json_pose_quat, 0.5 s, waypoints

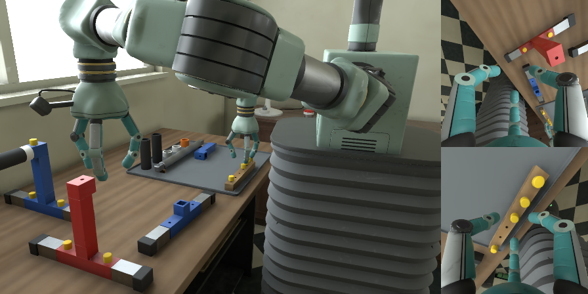R 335 -225 879, 0 0 -100, -99 14 0, 57, tips 0 -37 146, 31 18 146, -32 18 146. L 467 393 1061, 0 0 -100, 99 -14 0, 57, tips 0 37 146, 31 -19 146, -31 -18 146. Base. Camera 132 866 1280, 24 -92 -32, -96 -26 2
{"right": {"position": [0.335, -0.225, 0.879], "rotation": [0.000, 0.655, -0.756, -0.002], "gripper": 0.057, "thumb": [0.000, -0.037, 0.146], "index": [0.031, 0.018, 0.146], "middle": [-0.032, 0.018, 0.146]}, "left": {"position": [0.467, 0.393, 1.061], "rotation": [0.000, -0.756, -0.655, 0.001], "gripper": 0.057, "thumb": [0.000, 0.037, 0.146], "index": [0.031, -0.019, 0.146], "middle": [-0.031, -0.018, 0.146]}, "base": [0.000, 0.000, 0.000]}

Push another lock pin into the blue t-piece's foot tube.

{"right": {"position": [0.335, -0.225, 0.875], "rotation": [0.001, 0.655, -0.756, 0.000], "middle": [-0.031, 0.018, 0.146]}, "left": {"position": [0.467, 0.391, 1.060], "gripper": 0.056, "middle": [-0.031, -0.019, 0.147]}}
